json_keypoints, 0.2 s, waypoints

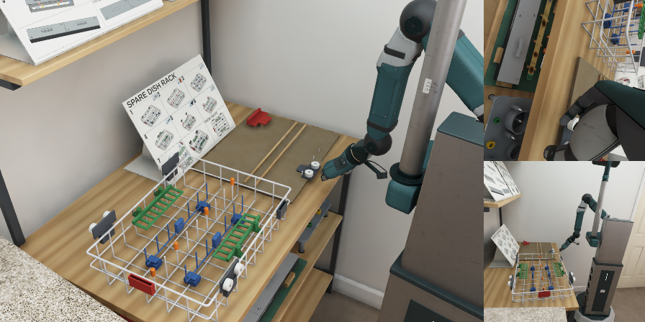R 99 441 52, 57 33 -75, -72 63 -27, 21, tips 15 22 124, 15 72 125, 6 44 74. Base. Camera -1046 -105 998, 63 51 -58, 63 -78 0
{"arm": {"points": [31.0, 402.0, 142.5, 114.1, 428.5, 57.7, 84.6, 454.4, 46.7], "thumb": [14.9, 21.9, 124.3], "index": [15.1, 71.8, 125.5], "middle": [6.5, 43.5, 73.9]}, "base": [0.0, 0.0, 0.000]}

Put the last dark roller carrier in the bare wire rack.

{"arm": {"points": [36.5, 407.7, 140.8, 115.5, 435.4, 52.4, 87.9, 465.2, 46.6], "thumb": [14.8, 22.1, 124.3], "index": [15.1, 72.0, 125.5], "middle": [6.4, 43.6, 74.1]}, "base": [0.1, 0.0, 0.000]}
